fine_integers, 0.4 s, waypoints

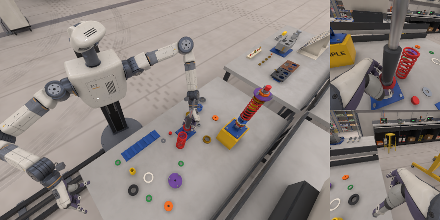R 594 -272 195, 20 57 -80, 94 -34 0, 72, tips 15 -12 123, 15 106 124, 6 43 74, -10 40 66, -21 39 60. L 479 397 83, 12 -63 -77, -98 -19 0, 34, tips 15 -13 124, 15 -78 125, 6 -45 63, -10 -43 56, -22 -42 50. Base. Camera 852 -34 987, -51 32 -80, 51 86 3
59442,-27217,19541,-21879,-15378,-7344,7176,1515,-1230,12299,1540,10555,12376,592,4338,7442,-980,4026,6591,-2136,3923,5990,47916,39651,8299,20060,-16629,7279,3394,1508,-1263,12431,1510,-7835,12504,619,-4479,6291,-1008,-4268,5574,-2198,-4190,5043,0,0,0

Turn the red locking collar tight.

59437,-27174,19561,-21874,-15381,-7345,7191,1492,-1200,12307,1563,10567,12420,612,4370,7388,-986,4030,6576,-2115,3924,5983,48031,39671,8308,17865,-18443,6501,1858,1461,-2886,12220,1582,-6473,12325,620,-4436,6293,-1020,-4287,5561,-2159,-4192,5030,3,-2,-5
